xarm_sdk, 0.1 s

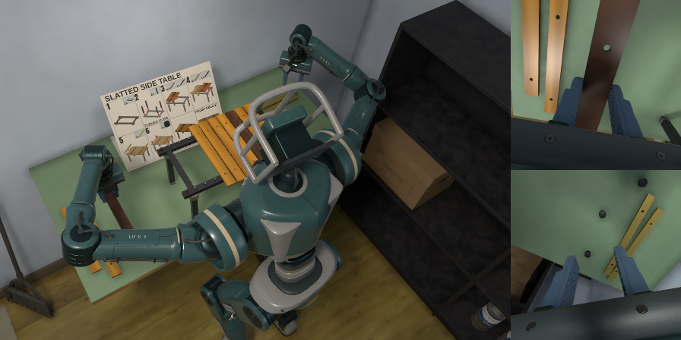R 422 -407 273, 1 -1 -100, 82 58 0, 42. L 455 333 167, 0 0 -100, -11 -99 0, 31. Base. Camera -384 540 1416, 41 -42 -81, -64 -77 7
right.set_servo_cartesian([422.0, -407.1, 273.2, 179.9, 0.5, 125.2])
right.set_gripper_position(328)
left.set_servo_cartesian([455.2, 332.6, 167.2, -179.9, 0.2, -6.3])
left.set_gripper_position(239)
base.move(0.0, 0.0, 0.0)

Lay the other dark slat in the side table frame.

right.set_servo_cartesian([421.9, -407.3, 273.2, 179.8, 0.4, 125.2])
left.set_servo_cartesian([448.5, 279.9, 212.2, -179.9, 0.2, -6.8])
left.set_gripper_position(1)
base.move(-0.1, 0.0, 0.0)
